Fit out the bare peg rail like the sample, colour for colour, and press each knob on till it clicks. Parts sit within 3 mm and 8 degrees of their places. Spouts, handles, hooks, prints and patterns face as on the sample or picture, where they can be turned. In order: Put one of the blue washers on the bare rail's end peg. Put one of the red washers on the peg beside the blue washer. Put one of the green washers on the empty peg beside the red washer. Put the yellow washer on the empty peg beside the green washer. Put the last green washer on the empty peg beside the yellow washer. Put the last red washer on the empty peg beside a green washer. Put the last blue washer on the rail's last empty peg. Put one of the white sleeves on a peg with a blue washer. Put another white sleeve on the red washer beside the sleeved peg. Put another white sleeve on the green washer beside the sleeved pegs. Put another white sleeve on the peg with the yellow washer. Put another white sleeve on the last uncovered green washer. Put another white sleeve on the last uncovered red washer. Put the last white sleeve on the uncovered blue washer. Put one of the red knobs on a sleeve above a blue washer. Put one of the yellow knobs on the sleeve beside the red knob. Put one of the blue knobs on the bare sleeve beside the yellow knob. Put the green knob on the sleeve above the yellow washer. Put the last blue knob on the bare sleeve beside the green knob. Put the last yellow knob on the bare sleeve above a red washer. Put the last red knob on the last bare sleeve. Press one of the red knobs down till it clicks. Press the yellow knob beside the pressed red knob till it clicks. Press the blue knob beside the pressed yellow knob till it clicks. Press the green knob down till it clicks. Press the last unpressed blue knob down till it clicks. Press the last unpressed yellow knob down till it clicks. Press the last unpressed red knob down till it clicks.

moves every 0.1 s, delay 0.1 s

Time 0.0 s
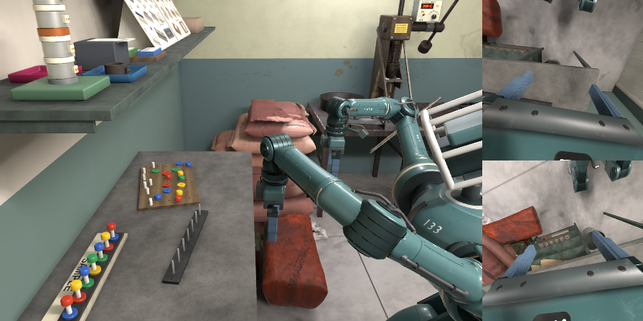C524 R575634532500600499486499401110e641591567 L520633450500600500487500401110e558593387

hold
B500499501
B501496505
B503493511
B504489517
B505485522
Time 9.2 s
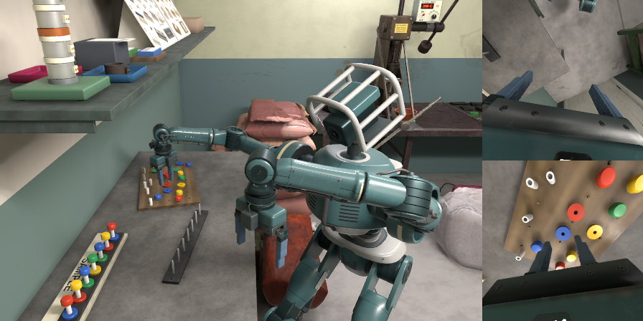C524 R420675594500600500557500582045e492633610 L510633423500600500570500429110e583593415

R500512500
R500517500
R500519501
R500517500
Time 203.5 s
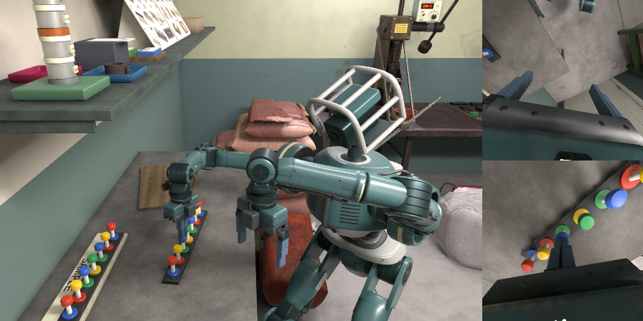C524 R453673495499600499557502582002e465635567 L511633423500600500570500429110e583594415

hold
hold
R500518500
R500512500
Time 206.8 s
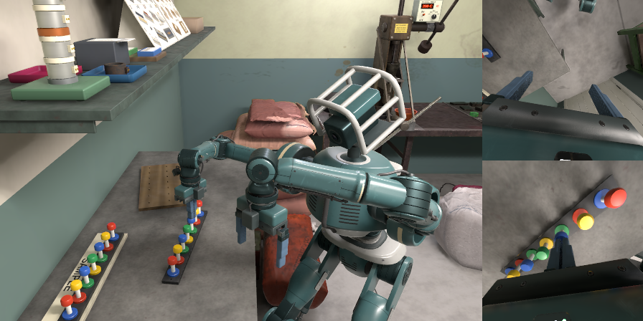C524 R457673522498600499557502582002e476636593 L511633423500600500570500429110e583594415

R500520500
hold
hold
hold
R500515500
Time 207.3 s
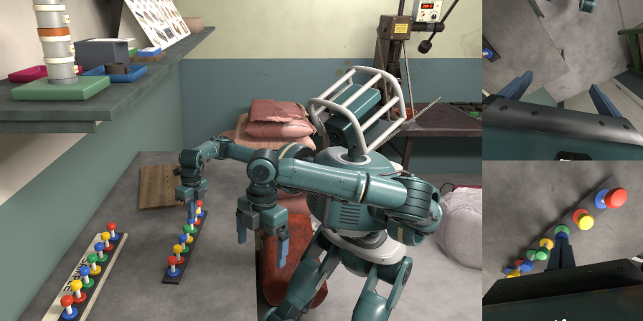C524 R457673522498600499557502582002e476636593 L511633423500600500570500429110e583594415

R500509500
R500499501
R500489504
R502487515
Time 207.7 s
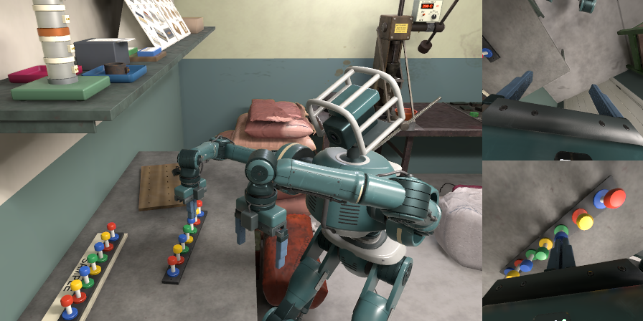C524 R457672523500600500557500582002e476636593 L510634423500600500570500429110e583594415

R504492527
R505499530
R504503526
R502508516
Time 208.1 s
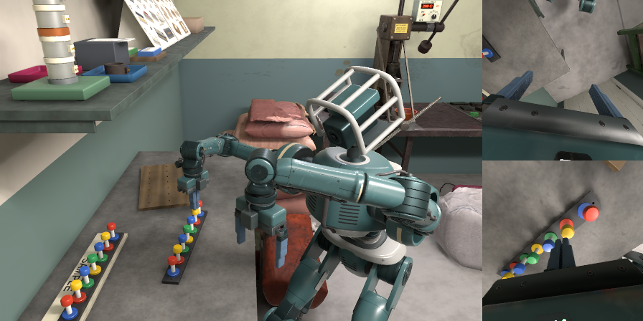C524 R458669532500600500557500582002e482635600 L510633423500600500570500429110e583594415

R501511506
R500514500
R500514500
R500516500
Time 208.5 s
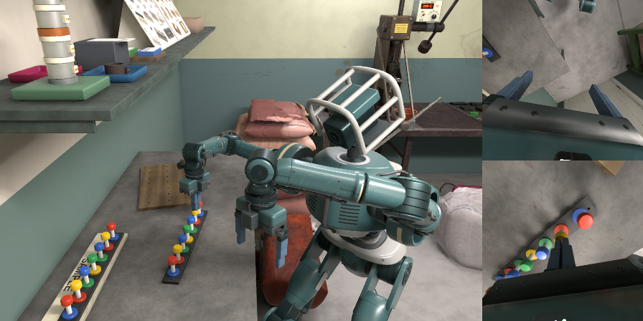C524 R459672536499600500557501582002e485635604 L511633423500600500570500429110e583594415

R500520500
R500520500
hold
hold
hold
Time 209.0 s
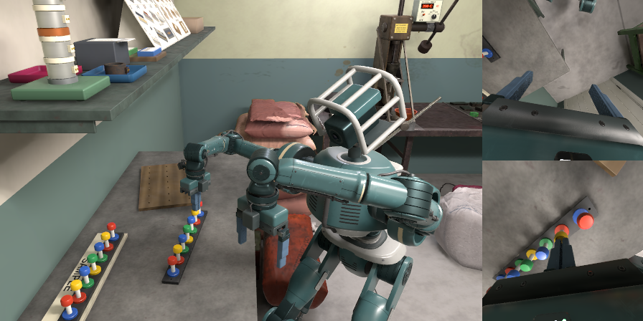C524 R459673536497600499557502582002e486635605 L511633423499600500570500429110e583594415

R500515500
R500509500
R500499501501500497500
R500489504
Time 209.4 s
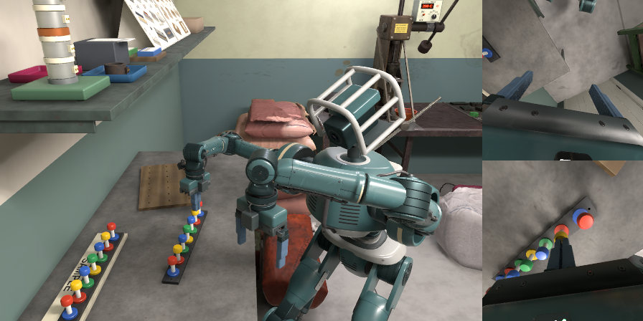C524 R459673536499600500557501582002e486635604 L511634423500600500570500429110e583594415

R501486515
R502492527e517502517
R502499530e521503519
R502504526e519504517
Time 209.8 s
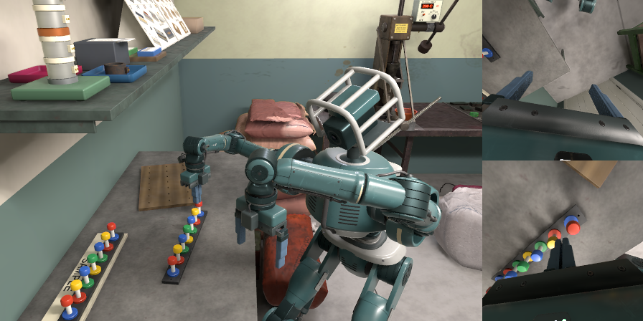C524 R459669542500600500557500582002e489635607 L511633423500600500570500429110e583594416

R502508516
R501511506
R500513501
R499514500
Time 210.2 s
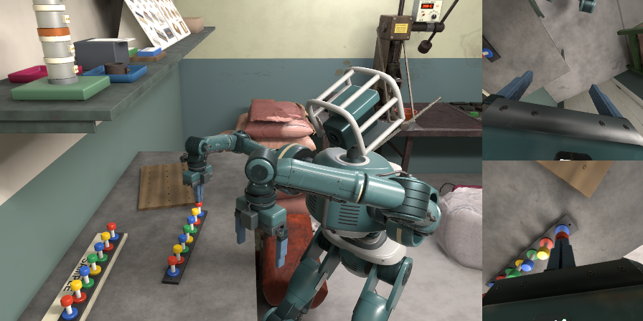C524 R460672550500600500557500582002e495636612 L510633423500600500570500429110e583594416

R500516500
R499519500
R499519501
hold
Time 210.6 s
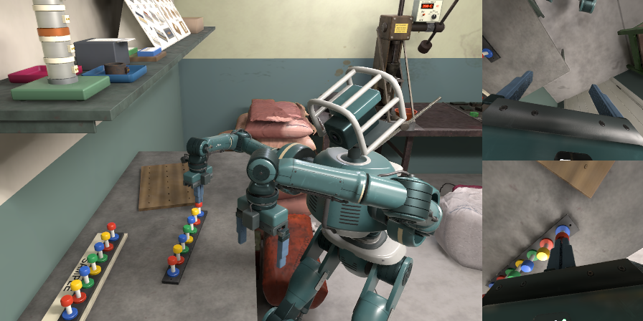C524 R460673549498600499557502582002e496636613 L511633423499600500570500429110e583594415

hold
hold
R499514500
R499508500
R499496500
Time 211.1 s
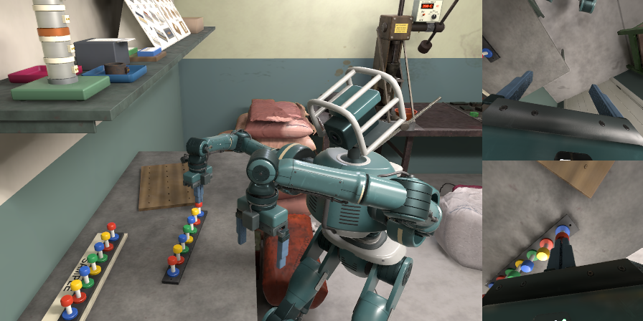C524 R460673549498600500557501582002e496636613 L511633423500600500570500429110e583595415

R500483501500500499510
R504471504
R509467508500500500532
R514470514
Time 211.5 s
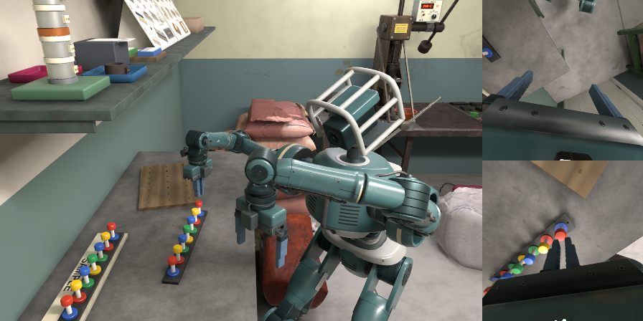C524 R461664551500600500557500582015e495636612 L511633423500600500570500429110e583595416

R519474519500500500533e516492511 Le500500499
R521477520e524483514
R520479519500500500522e526481514
R515485514e520485509
